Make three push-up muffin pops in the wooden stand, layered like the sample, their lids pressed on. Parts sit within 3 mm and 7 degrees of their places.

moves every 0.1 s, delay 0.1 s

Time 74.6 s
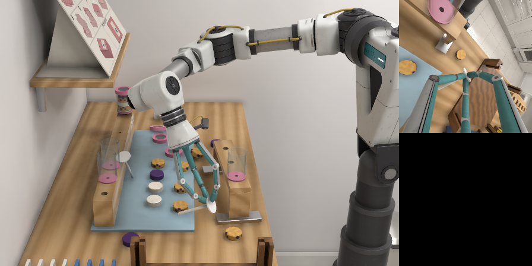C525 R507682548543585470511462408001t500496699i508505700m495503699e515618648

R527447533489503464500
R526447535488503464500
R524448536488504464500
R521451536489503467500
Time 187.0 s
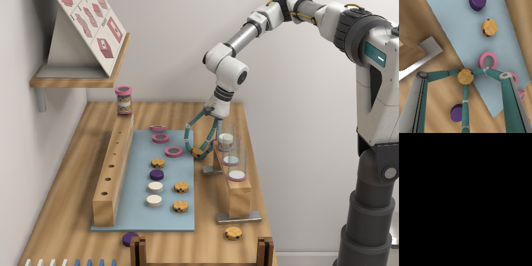C525 R500710657464593498450482585041t500473699i523513699m477514699e575603721

Rt500501499i498499499m502499499
hold
Rt500502500i497498500m503498500
hold
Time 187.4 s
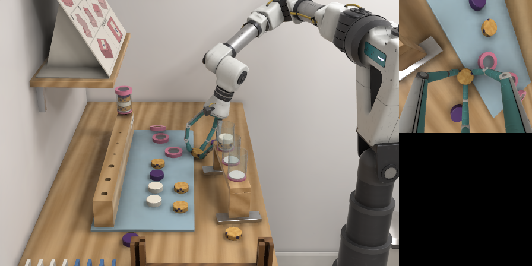C525 R500710657464593498450482585038t500474699i522513699m478513699e575603721

hold
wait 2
R501492499
R501482498i498499499
R503465495500500498500
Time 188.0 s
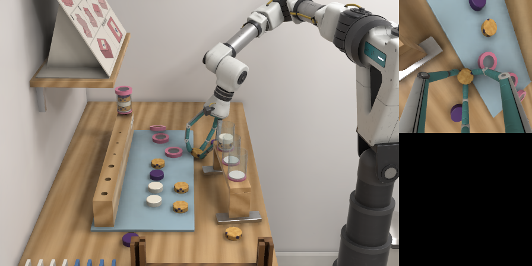C525 R500709657464593498450482585038t500474699i522513700m478512700e576603721

R505451490501500495500m502499499
R509440483501500492500
R512436477501500490500
R516435471500500489500
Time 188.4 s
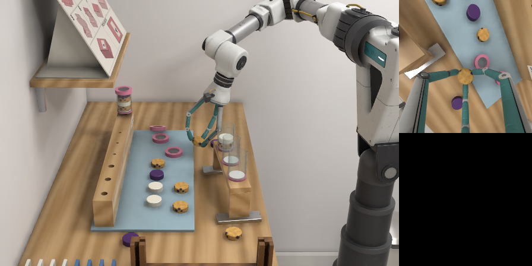C525 R501696654468595499449484585037t500475699i522513699m478512700e577601721

R519437467500500488500e478481490
R520439463501500488500e472475487
R522442460501500488500
R524446457501500488500
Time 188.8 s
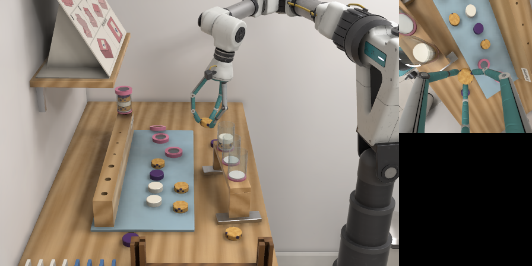C525 R508675644480598499448491585037t500475699i521512699m478512699e570595718

R526452455501500488500
R527469454501500489500
R525488457500500491500
R518506469500500494500
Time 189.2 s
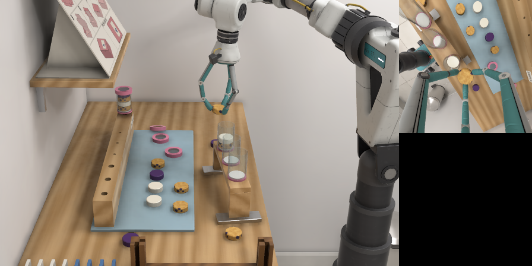C525 R516659630494600500447496585037t500475699i521512699m478512699e557585710

R511514482500500496500
R505512493
hold
R501501499499500500500
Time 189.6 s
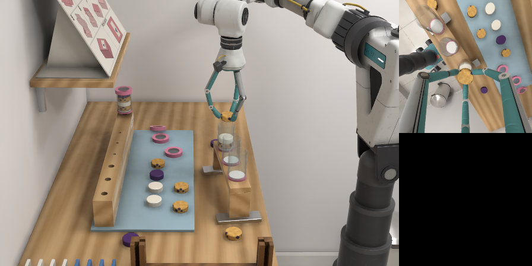C525 R521662622500600501447499585037t500475699i521512699m478512699e550584705

hold
hold
hold
R500502498
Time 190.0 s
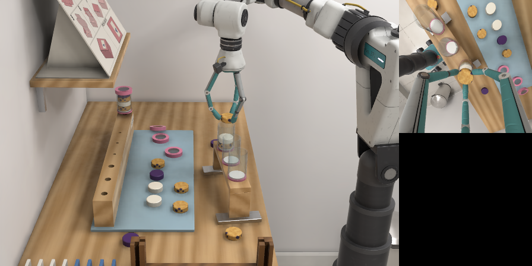C525 R521662622500600500447500585037t500475699i521512699m478512699e550585705

R499505497
R499507497
R499508497i499499500
Rt500501500m501500500
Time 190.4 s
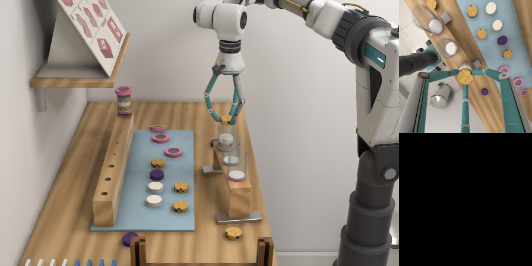C525 R521664621500600500447500585037t500475699i521512699m478512699e550585705

Rt500499500i501500500m499500500
Rt500498500i501501500m498501500
Rt500497500i502501500m498501500
Rt500497500i502502500m497502500
